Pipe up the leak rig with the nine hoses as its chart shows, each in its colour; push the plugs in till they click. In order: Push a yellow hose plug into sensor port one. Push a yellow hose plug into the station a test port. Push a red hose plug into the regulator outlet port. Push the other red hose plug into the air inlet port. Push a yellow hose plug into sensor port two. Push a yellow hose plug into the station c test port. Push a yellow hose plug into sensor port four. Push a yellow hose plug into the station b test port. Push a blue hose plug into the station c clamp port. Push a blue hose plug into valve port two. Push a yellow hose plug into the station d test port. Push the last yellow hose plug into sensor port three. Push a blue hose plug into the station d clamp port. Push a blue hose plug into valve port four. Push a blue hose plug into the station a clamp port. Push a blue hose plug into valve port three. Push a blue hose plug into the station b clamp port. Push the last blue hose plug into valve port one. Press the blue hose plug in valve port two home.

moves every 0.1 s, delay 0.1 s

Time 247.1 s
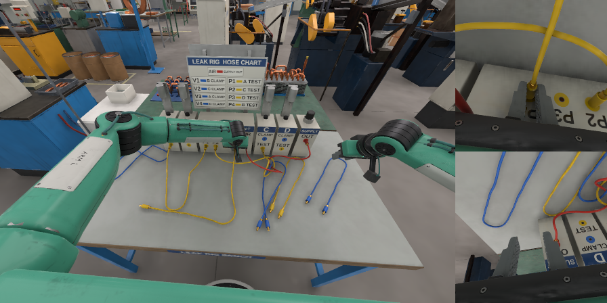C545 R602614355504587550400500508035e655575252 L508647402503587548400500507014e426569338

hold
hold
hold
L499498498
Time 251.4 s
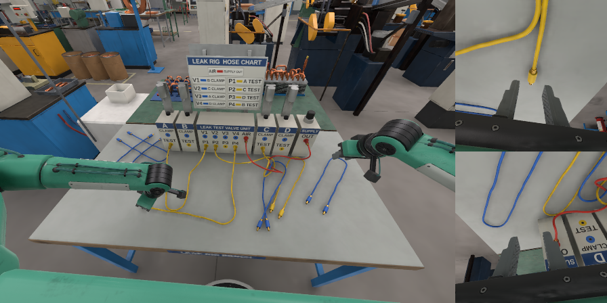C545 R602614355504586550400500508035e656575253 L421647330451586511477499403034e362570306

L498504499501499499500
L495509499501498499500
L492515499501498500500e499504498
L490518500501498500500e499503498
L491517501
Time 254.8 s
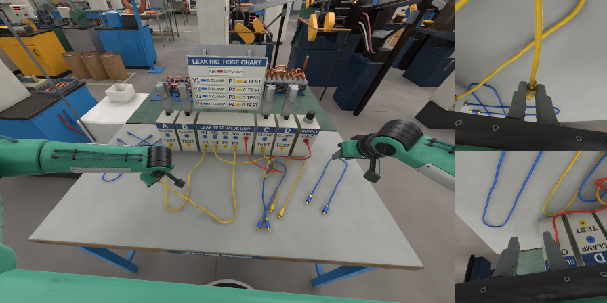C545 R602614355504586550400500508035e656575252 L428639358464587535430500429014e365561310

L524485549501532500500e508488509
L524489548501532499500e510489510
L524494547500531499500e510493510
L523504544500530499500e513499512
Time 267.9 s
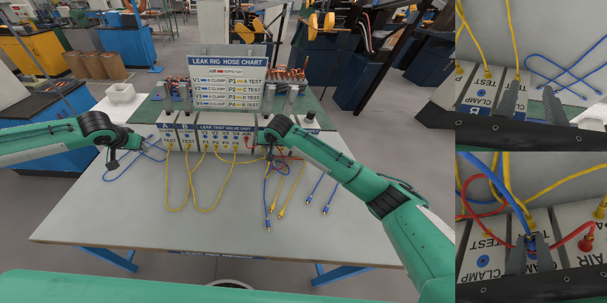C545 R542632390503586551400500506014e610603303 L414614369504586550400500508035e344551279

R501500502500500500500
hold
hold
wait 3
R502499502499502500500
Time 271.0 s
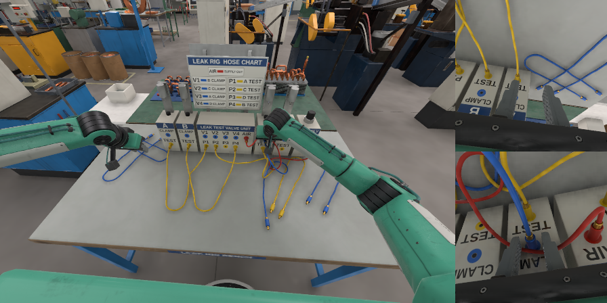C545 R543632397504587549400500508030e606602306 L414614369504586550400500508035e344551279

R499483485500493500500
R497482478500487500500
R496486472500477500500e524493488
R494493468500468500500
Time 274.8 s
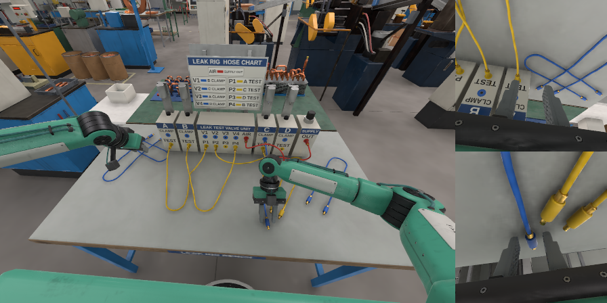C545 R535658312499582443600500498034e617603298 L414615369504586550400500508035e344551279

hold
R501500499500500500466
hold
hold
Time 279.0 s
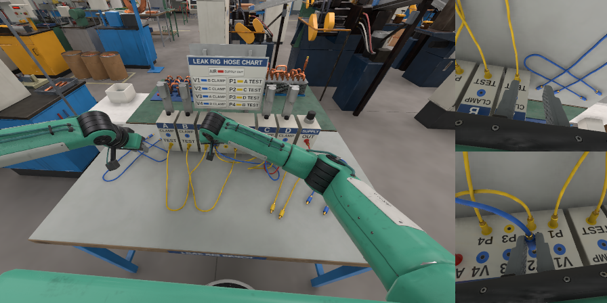C545 R483630391500586551400499501014e565595321 L414615369504586550400500508035e345551279

R501507511
R501504507
R501501504
hold
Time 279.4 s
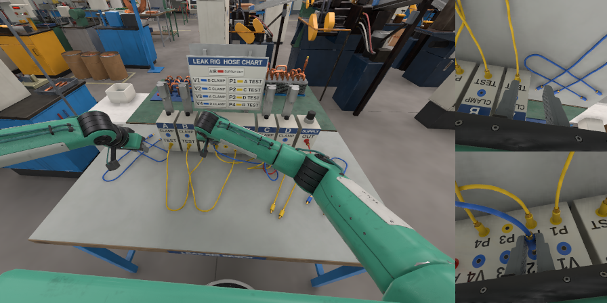C545 R483633396504586551400500507014e562595322 L414615369504586550400500508035e345551279

R501499500
hold
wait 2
R501498502
R502498504499501501500
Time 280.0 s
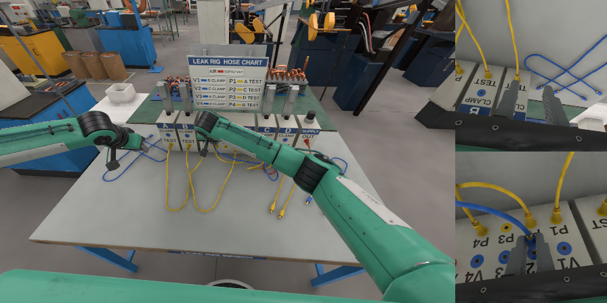C545 R483633397504586551400500507014e562595322 L414615369504586550400500508035e345551279

R502498505
R502498505
R501498507
R501498509
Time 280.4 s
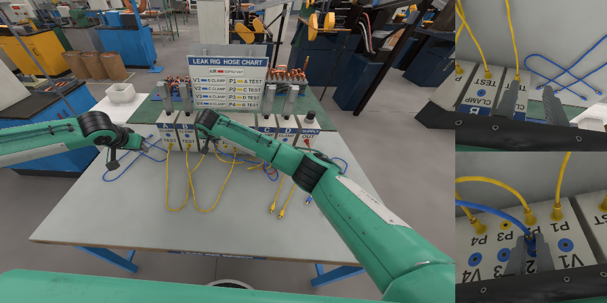C545 R483633400503586550400499507014e560594322 L414615369504586550400500508035e345551279

R502498511
R502498512
R502498511
R502499507
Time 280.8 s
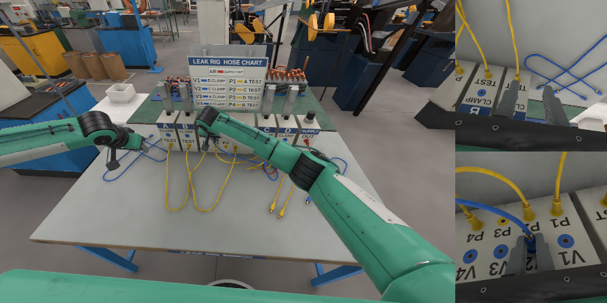C545 R484633403504587549400500507014e558593323 L414614369504586550400500508035e345551280

R502499501
R501499496
hold
R501498495
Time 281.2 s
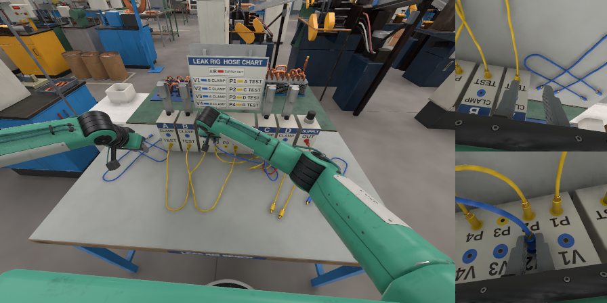C545 R484633402503586551400500508013e559593322 L414615369504586550400500508035e345551278

R501498496
hold
hold
R501498497
R501499499500500500517
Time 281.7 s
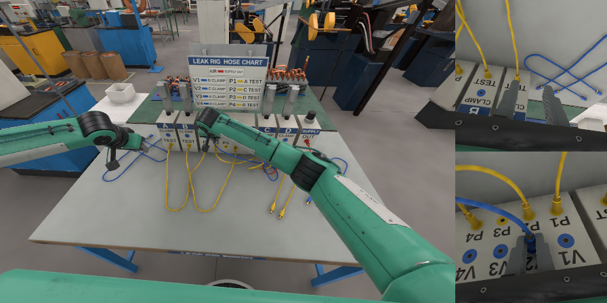C545 R484633402503586551400499507014e560593322 L414615369504586550400500508035e345551278

hold
hold
R501499499500501500500
R501498499
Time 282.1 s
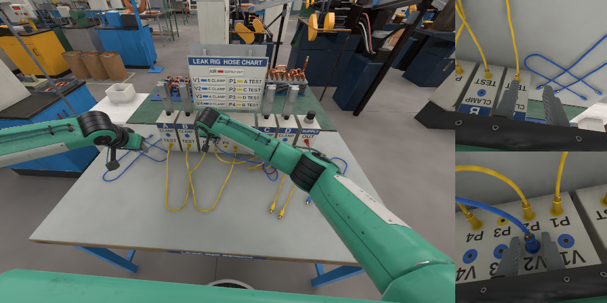C545 R484633403503586551400499508031e559593322 L414615369504586550400500508035e345551279

R501493495
R501487491500499501504e506495502
R504483485500494501500
R509482479500488500500
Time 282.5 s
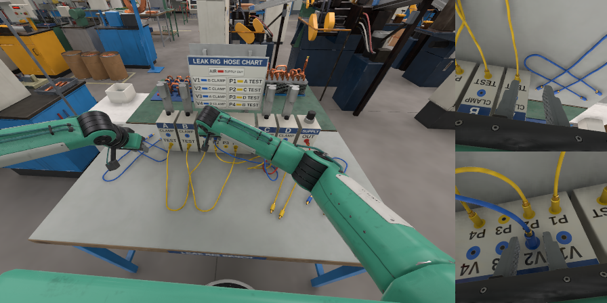C545 R484628399501586551400499505035e563592323 L414615369504586550400500508035e345551279

R517487473500478500500
R523493469500470500500
R530503466500462499500e564506485
R533509465500456499500e567504480
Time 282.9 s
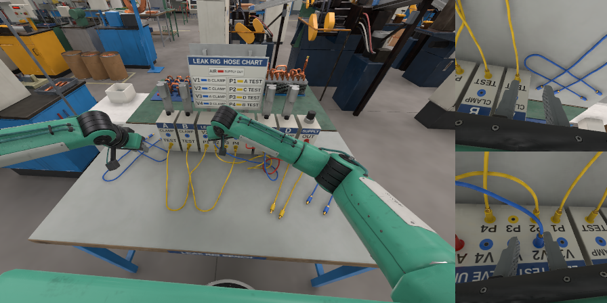C545 R492626387482586548406500465035e584594319 L414614369504586550400500508035e345551279

R535513464500454500500e565503476
R535512463500453500500
R536512462500453500500
R537512462499453500500
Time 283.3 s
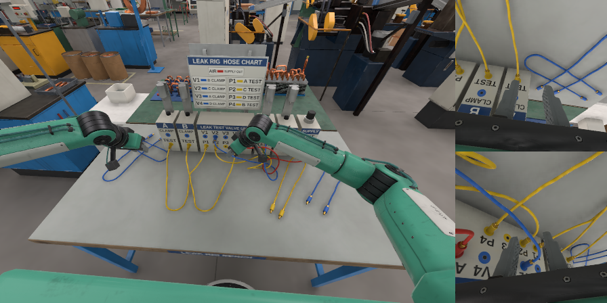C545 R506631373457586527447501415035e609595308 L414614369504586550400500508035e344551279

R538513461499453500500
R539512461500453500500
R540513461500454500500
R541513461500454500500
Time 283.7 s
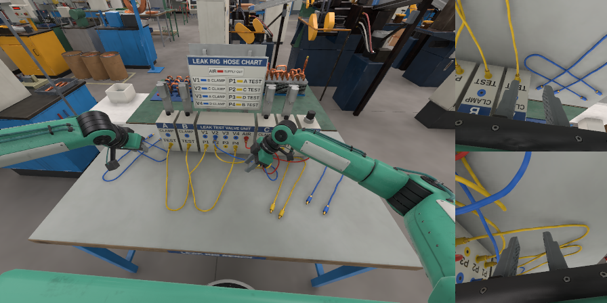C545 R524637355450586491518501402035e621594300 L414614369504586550400500508035e344551279

R541513462500453500500
R542513462500453499500
R539514464500457499500e508496495
R535516467500462499500e507496495
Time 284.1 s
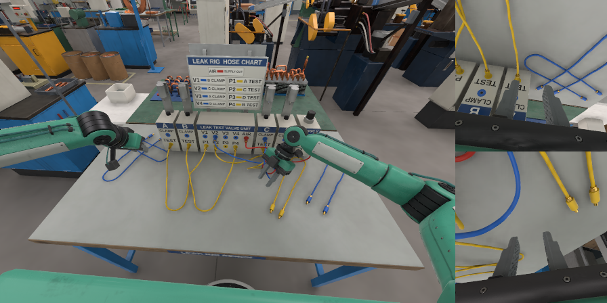C545 R538642342463587467568501427035e626593295 L414614369504586550400500508035e344551279

R525516473500471500500
R516515478499480500500
R508513485499489499500
R502509492
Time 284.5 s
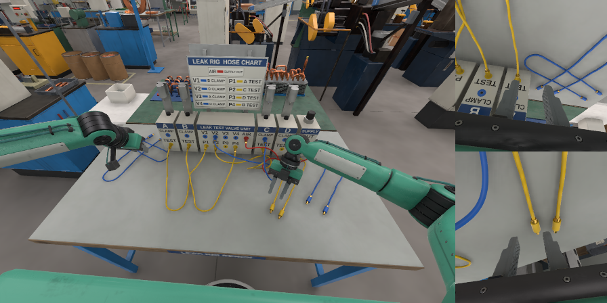C545 R545648333475587456587500451035e628594293 L414615369504586550400500508035e344551279

R500505497500499500500
hold
hold
hold
R499503496
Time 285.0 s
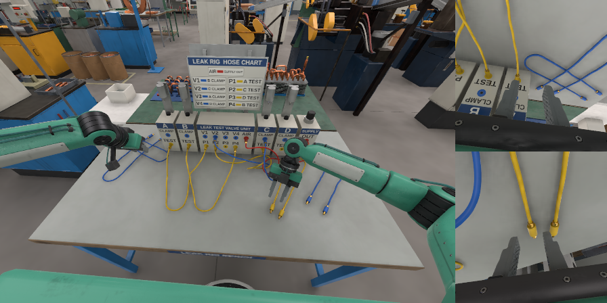C545 R545650332476587456588500452035e627595293 L414615369504586550400500508035e344551279

R498508494
R497513491
R497516490
R497516491
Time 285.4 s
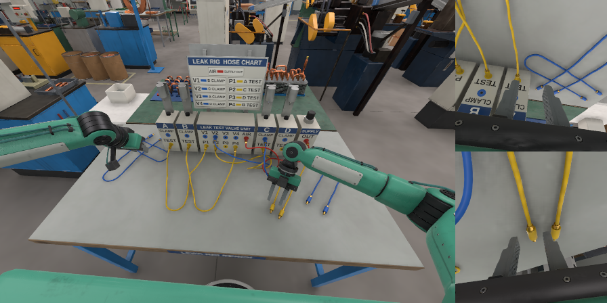C545 R544655329476587456588500452035e627597292 L414615369504586550400500508035e344551279

R497512493
R498508495
R499505496
hold
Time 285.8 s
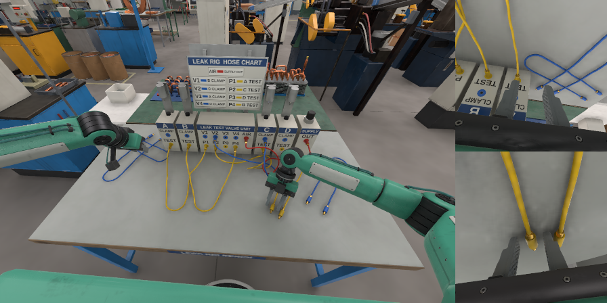C545 R543659327476587456588500452034e627599291 L414615369504586550400500508035e344551279

hold
R500500499500499500466
hold
hold
hold
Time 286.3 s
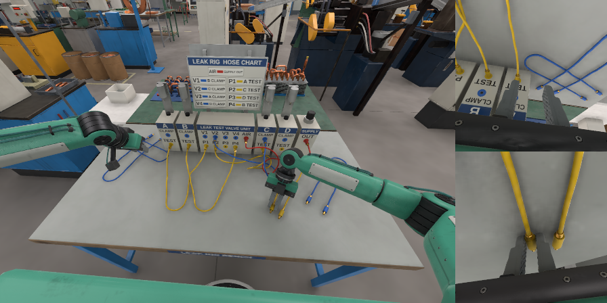C545 R543659327476587456588500453014e627599291 L414615369504586550400500508035e344551279

R500499499
R500494499
R500488499
R501480499
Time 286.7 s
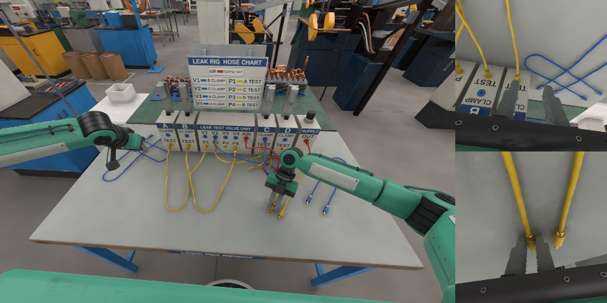C545 R543656327476587456588500453014e627598291 L414615369504586550400500508035e344551279

R501476498
R501478499
R500484499
R500491499e500494504
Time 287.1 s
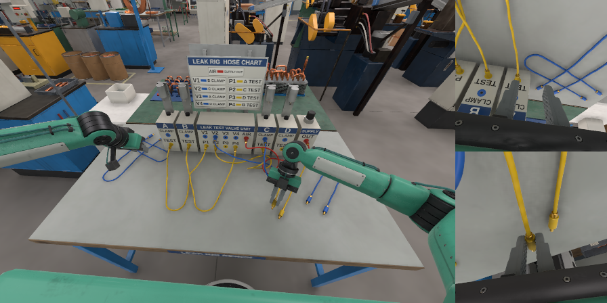C545 R543648327476587456588500453014e628596292 L414615369504586550400500508035e344551279

hold
hold
hold
R501497502500505500500
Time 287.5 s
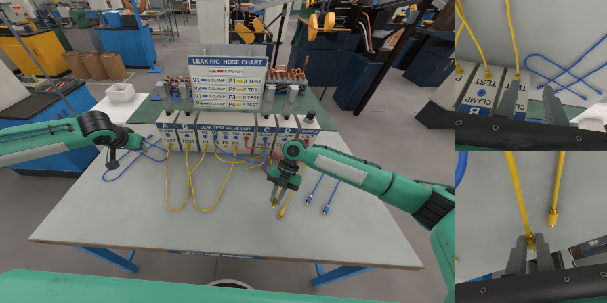C545 R543647327476587456588500452014e628594292 L414614369504586550400500508035e344551279

R502495506500510500500
R504491512500518500500
R505488518501526500500
R506486523501533500500
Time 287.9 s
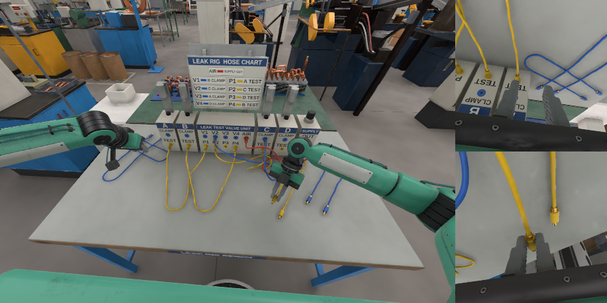C545 R544644333464587465570500428014e632593289 L414614369504586550400500508035e344551279

R508484527500537500500
R509483528500539501500
R509482529501540501500e514491487
R509483529501540500500e512490489
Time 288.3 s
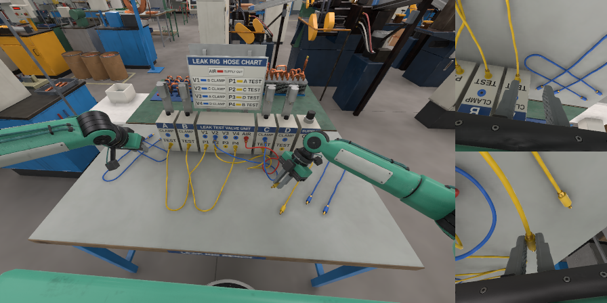C545 R547638344452587486527500404014e638590283 L414614369504586550400500508035e344551279

R510482530500540500500e509491492
R511483529500540501500e507493493
R512484529500540501500e505494496
R513486529500540500500
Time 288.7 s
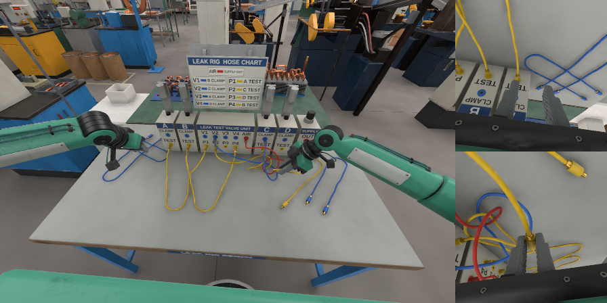C545 R552631357452587515471500404014e641587280 L414614369504586550400500508035e344551279

R513488529500540500500
R514492529500540500500
R514496528500540500500
R514502528501540500500
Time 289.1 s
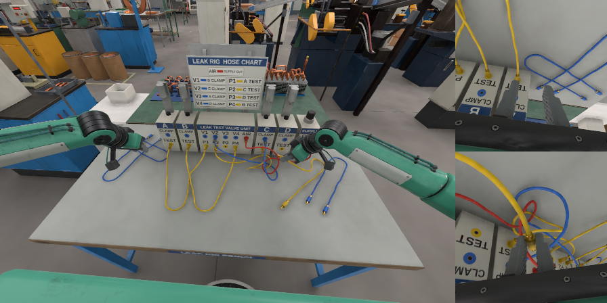C545 R558628371471587540419500441014e640587282 L414614369504586550400500508035e344551279

R515508527501539500500
R515518525500538500500
R515526523500536500500
R512531521500529500500
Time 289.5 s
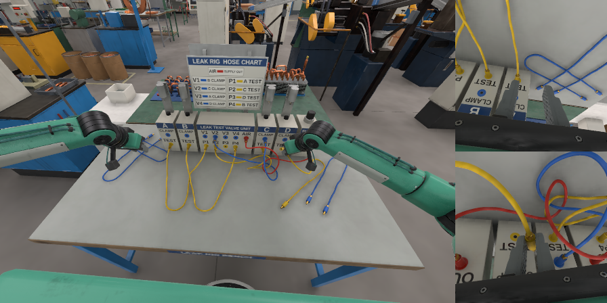C545 R563635380492587549401500484014e634592287 L414614369504586550400500508035e344551279

R510532518500522500500e481515513
R506527515500514500500
R504520512500507500500
R502512509500503500500
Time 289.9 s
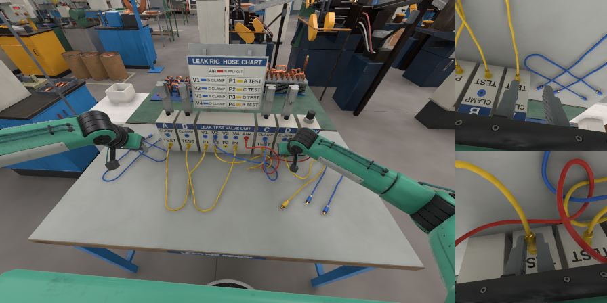C545 R566646387503587550400500507014e628597291 L414614369504586550400500508035e344551279

R501506506
R501501503
R501500502
hold
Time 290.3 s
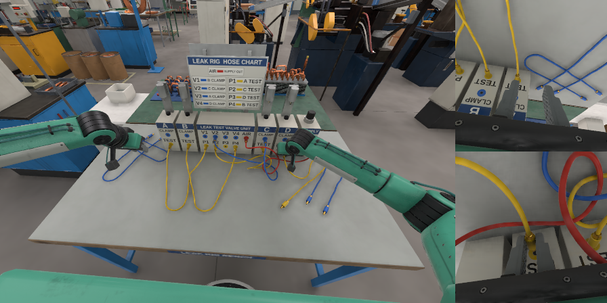C545 R566648390504587550400500508014e626598292 L414614369504586550400500508035e344551279

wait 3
R501499499
R501499502
R501499505499499500500
R501499507
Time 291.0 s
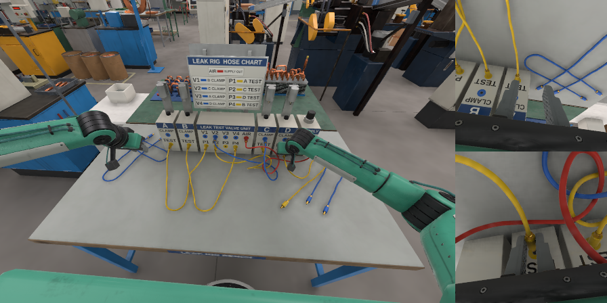C545 R567648392503587549400500507014e626598293 L414614369504586550400500508035e344551279

R501499508
R501499509
R501499511
R502498512
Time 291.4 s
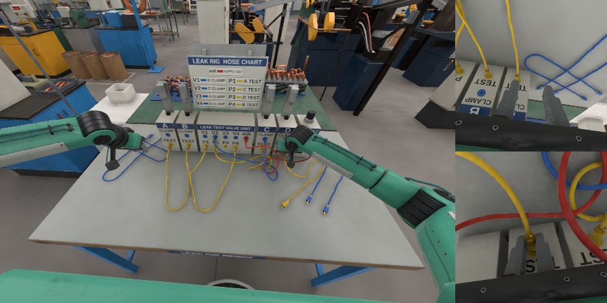C545 R567648395503587549400500507014e623598295 L414614369504586550400500508035e344551279

R502499512
R502499510
hold
R501498500
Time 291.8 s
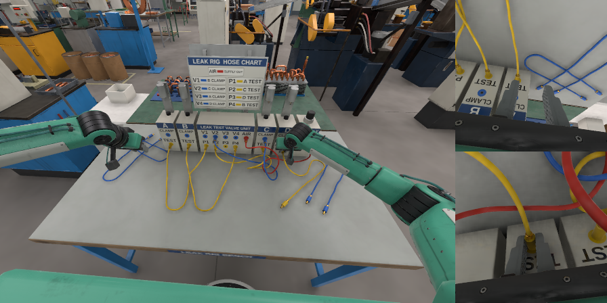C545 R567648398503588548400500507014e622598297 L414614369504586550400500508035e344551280

R501498496
R501498495
hold
hold
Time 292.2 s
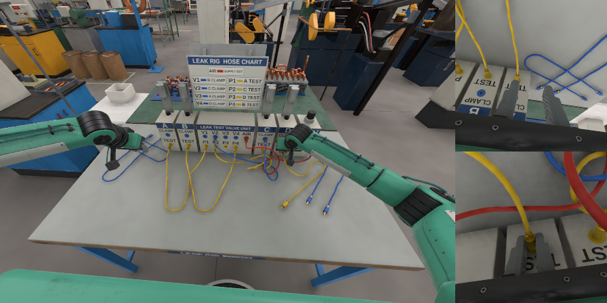C545 R567648396503587549400500507014e623598295 L414614369504586550400500508035e344551278

R500498498
R500499499500500500517
hold
hold
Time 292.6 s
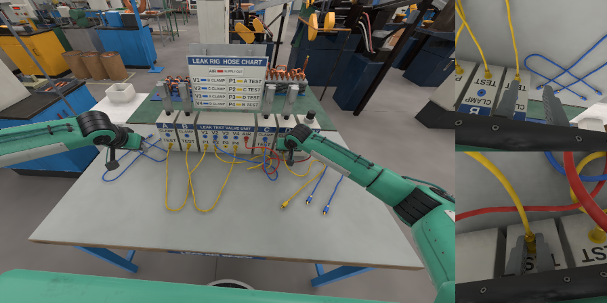C545 R567648397503587549400500507031e623598296 L414614369504586550400500508035e344551279

R501499499
R501498499
R501493496
R500486492500499500504
R499475486500495500500e511488497
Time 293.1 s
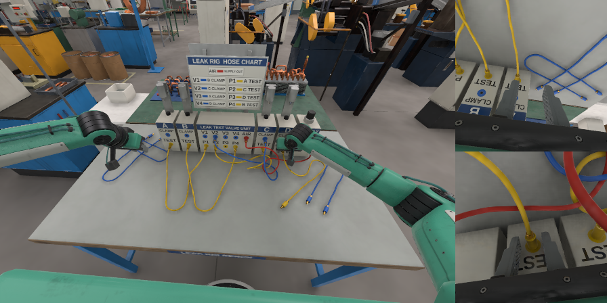C545 R567647396503587549400500507035e624597295 L414614369504586550400500508035e344551279

R498467480500490500500e516483494
R498463474500481500500
R496465471500473500500
R496474468500464500500
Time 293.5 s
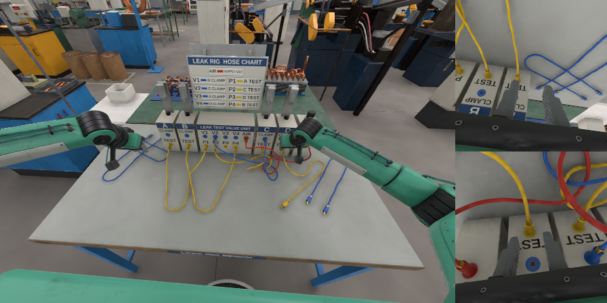C545 R566633387494587549401500487035e633590290 L414614369504586550400500508035e344551279

R495484466500458500500
R496492464500455500500
R496497462500454500500
R496502461499453500500
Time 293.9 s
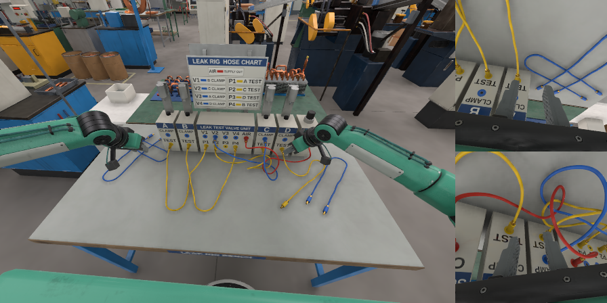C545 R564628374468587538425501434035e642586280 L414614369504586550400500508035e344551279

R496505461499453501500
R498509461499453501500
R499512461500453501500e500502499
R500516460500453500500e497503503
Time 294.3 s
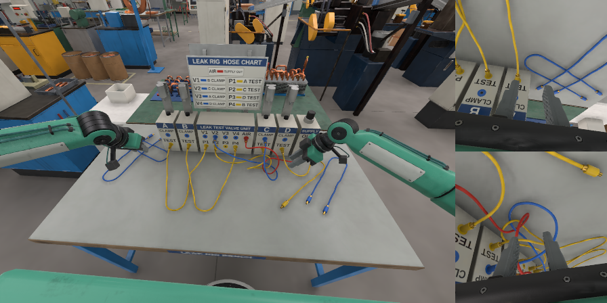C545 R562630358452587509482500402035e643586277 L414614369504586550400500508035e344551279

R501520460500454500500e494506506
R500525462499457500500e492510507
R499527466499462500500e491511508
R498527473500472500500e492510507
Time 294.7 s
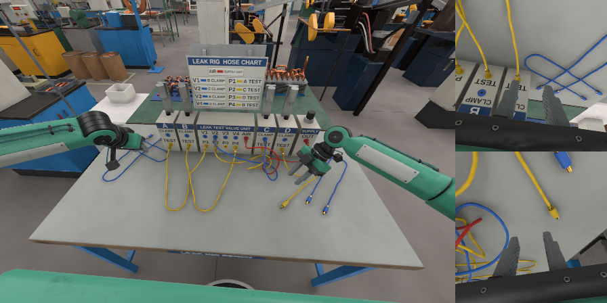C545 R562641341457587475549500413035e641589279 L413614369504586550400500508035e344551279

R497523480500481500500
R497517487500489500500
R497511493
hold
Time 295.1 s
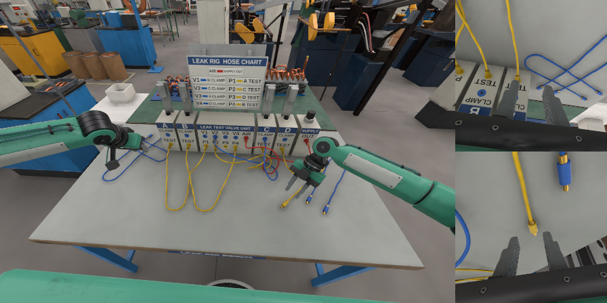C545 R561648335462587467565500424035e640592280 L414614369504586550400500508035e344551279

R499501498
hold
hold
R499503497
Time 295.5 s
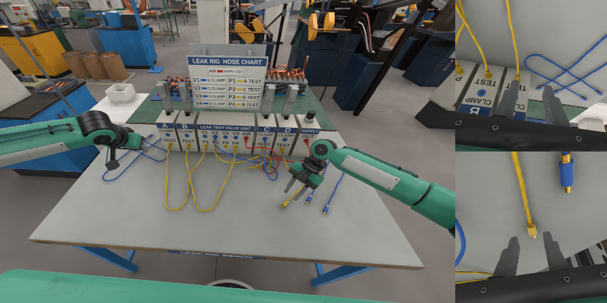C545 R560649335462587468565500424035e639592280 L414614369504586550400500508035e344551279

R496508495
R494514493
R492517492
R493517492
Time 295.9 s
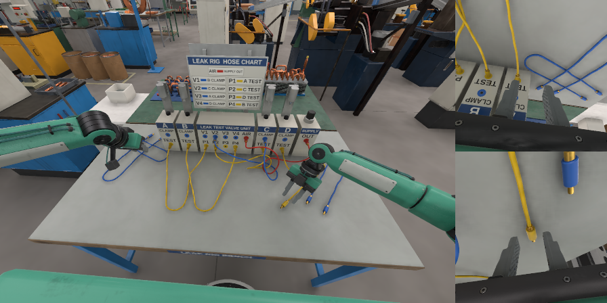C545 R558654332462587468565500424035e639594279 L414614369504586550400500508035e344551279

R494513494
R496509496
R498505497
hold
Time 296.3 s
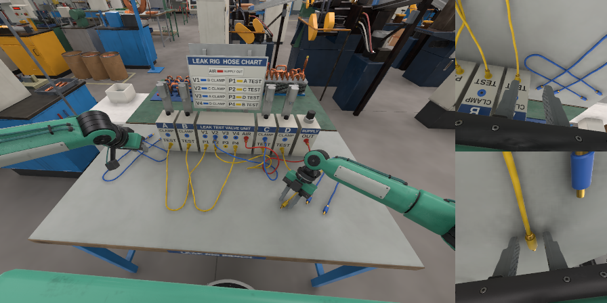C545 R556658331462587468565500424034e638596279 L414614369504586550400500508035e344551279

R500500499
R500500499500500500466
hold
hold
hold
